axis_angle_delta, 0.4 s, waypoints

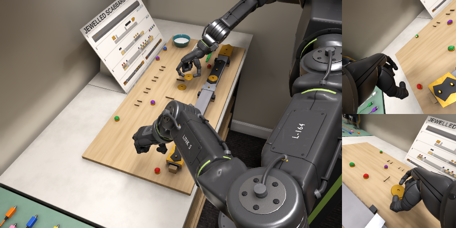R 457 -102 81, -9 41 -91, 97 23 0, 19, tips 14 17 91, 15 60 92, 5 37 53, -8 36 47, -18 35 43. L 431 298 128, 0 -1 -100, -100 0 0, 22, tips 14 -15 90, 13 -64 91, 5 -36 62, -8 -34 55, -17 -33 50. Base. Camera 190 703 744, 28 -64 -71, -93 -37 -3

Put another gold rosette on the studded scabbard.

right position: -5.7 -9.9 -0.1; rotation: 0.00 0.06 -1.00 9.8; gripper: 0.5; thumb: 0.0 0.6 -0.2; index: 0.1 -0.8 -0.3; middle: 0.0 0.0 0.0; ring: 0.0 -0.1 0.0; little: 0.0 0.0 0.0
left position: 0.0 0.0 0.0; thumb: 0.0 0.0 0.0; index: 0.0 0.0 0.1; middle: 0.0 0.0 0.0; little: 0.0 0.0 -0.1
base: 0.0 0.0 0.0
